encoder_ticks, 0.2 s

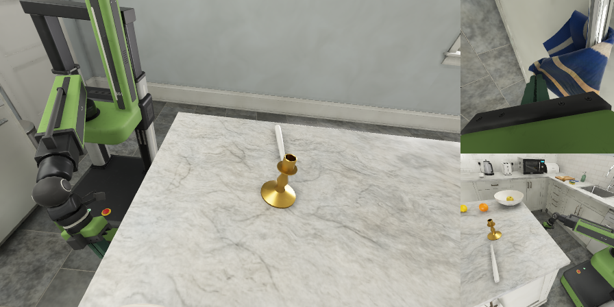R joints -29 67 18 -67 28, 617 394 686, 20 43 -88, 0 90 44, 2. Torso joints 411. Camera 880 700 1352, -77 0 -64, -6 99 9
1721,67,2250,1284,2366,2,411

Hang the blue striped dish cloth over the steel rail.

1723,64,2258,1291,2362,0,391
